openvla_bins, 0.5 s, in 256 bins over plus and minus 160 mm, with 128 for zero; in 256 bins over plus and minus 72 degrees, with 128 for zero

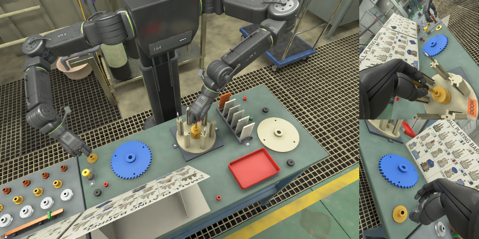R -380 122 839, 6 56 82, 81 46 -37, 29, tips 12 19 104, 20 60 106, 5 60 105, -8 33 55, -18 33 50. L 65 -7 813, 5 57 82, 72 -59 36, 9, tips 13 -27 105, 21 -49 106, 5 -49 106, -9 -36 47, -18 -35 43. Base. Camera 824, -6 -56 -82

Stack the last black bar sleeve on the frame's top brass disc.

128 128 128 128 128 128 91 128 128 128 128 128 128 128 128 128 128 128 128 128 128 128 128 128 128 128 128 128 75 128 134 128 127 121 128 127 121 128 128 128 128 128 128 129 128 128 128
